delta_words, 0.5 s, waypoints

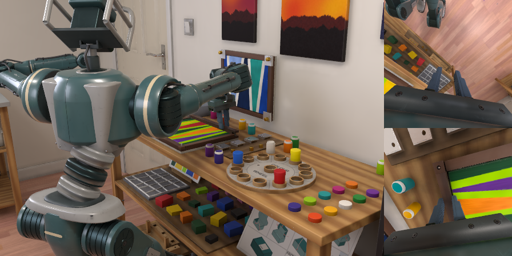R 121 495 1655, 10 99 4, -83 10 -54, 19. L -428 417 1637, 0 100 0, -90 0 44, 30. Base. Camera 541, -1 29 96, 100 3 0

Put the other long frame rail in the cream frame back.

R left 1 down 3 away 1 tipnear 1 close 19 L right 0 B500500500
